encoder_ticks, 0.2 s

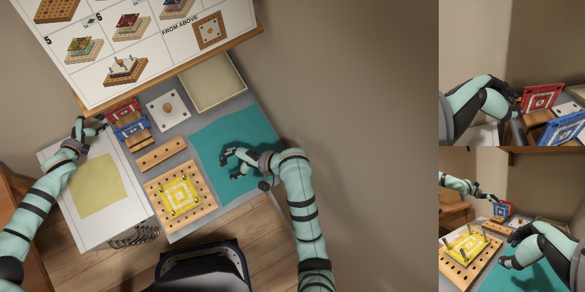R joints 15 18 5 109 94 -103 38, 430 -161 135, -25 59 -77, 92 39 0, 30, tips 13 18 105, 18 60 105, 4 61 105. L joints 50 43 -59 65 48 -13 91, 653 179 77, 28 -74 -61, -93 -36 0, 16, tips 13 -25 104, 20 -54 105, 5 -53 105. Torso joints 289. Base. Camera 275 -95 1147, 22 -5 -97, -19 -98 1
2217,2251,2102,3284,3113,874,2486,30,13,18,105,18,60,105,4,61,105,2612,2532,1373,2791,2591,1903,3085,16,13,-25,104,20,-54,105,5,-53,105,289,0,0,2048

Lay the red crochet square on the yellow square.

2217,2251,2103,3284,3112,875,2485,30,13,18,105,18,61,105,4,61,105,2586,2485,1430,2766,2543,1877,3093,16,13,-26,104,20,-54,105,5,-54,105,289,0,0,2048
